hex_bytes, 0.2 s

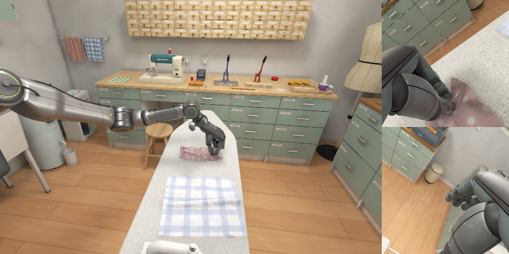R 51 -99 209, 0 100 0, 99 0 -14, 114, tips 18 -13 147, 25 124 148, 5 125 149, -15 125 145, -33 123 122. L 119 571 775, 0 100 0, -99 0 14, 0, tips 18 -49 149, 19 -66 151, 8 -52 88, -12 -48 78, -26 -47 71. Camera 1469, 0 48 88, 100 -1 0

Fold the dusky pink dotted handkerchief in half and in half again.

80080080080080080000080080080080080080080080080080080080080080080080080C7BB800800800FFD8057A27DC80A8607DB8008007ED8008007EB8057FA7ED
